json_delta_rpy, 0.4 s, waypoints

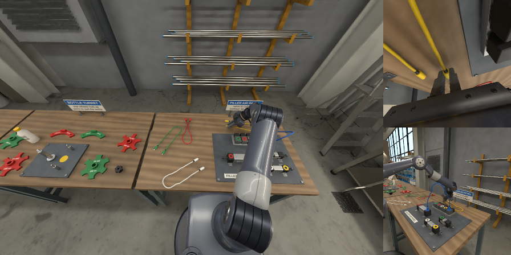R 672 -82 33, 5 56 -83, -100 9 0, 12. Base. Head 4 50. Camera 20 158 767, 64 4 -77, 7 -100 0

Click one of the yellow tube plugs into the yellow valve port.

{"arm": {"position": {"x": -16.6, "y": -25.4, "z": 66.2}, "rotation": {"roll": -23.6, "pitch": 7.0, "yaw": -2.6}, "grip": 0.00}, "base": {"forward": -0.1, "left": -0.1, "turn_left": 0.0}}
